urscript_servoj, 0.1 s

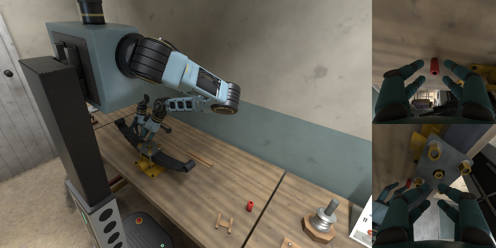R joints 59 28 -112 115 -120 47 64, 211 30 174, -23 40 -89, -88 -48 1, 14, tips 18 -16 131, 19 15 131, -19 15 131, -19 -15 131. L joints 65 42 -125 94 -99 48 -24, 284 209 69, -29 -5 -96, 17 -99 0, 36, tips 19 26 131, 19 -26 131, -19 -26 131, -19 25 131. Torso joints 930. Base. Camera -245 -627 740, 64 56 -52, 66 -75 2
servoj([1.0356, 0.4936, -1.9530, 2.0101, -2.0894, 0.8243, 1.1228]) # right
rq_move(223) # right
set_thumb([0.018, -0.016, 0.131]) # right
set_index([0.019, 0.015, 0.131]) # right
set_middle([-0.019, 0.015, 0.131]) # right
set_ring([-0.019, -0.015, 0.131]) # right
servoj([1.1421, 0.7247, -2.1877, 1.6359, -1.7209, 0.8375, -0.4179]) # left
rq_move(173) # left
set_thumb([0.019, 0.026, 0.131]) # left
set_index([0.019, -0.026, 0.131]) # left
set_middle([-0.019, -0.026, 0.131]) # left
set_ring([-0.019, 0.025, 0.131]) # left
set_torso([0.930])
set_base([0.000, 0.000, 0.0000])

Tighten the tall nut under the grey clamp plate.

servoj([1.0474, 0.5411, -1.9798, 2.0072, -1.9787, 0.7478, 0.9235]) # right
rq_move(221) # right
set_thumb([0.019, -0.016, 0.132]) # right
set_middle([-0.019, 0.015, 0.132]) # right
set_ring([-0.019, -0.015, 0.132]) # right
set_ring([-0.019, 0.025, 0.130]) # left
set_base([0.000, 0.000, 0.0001])
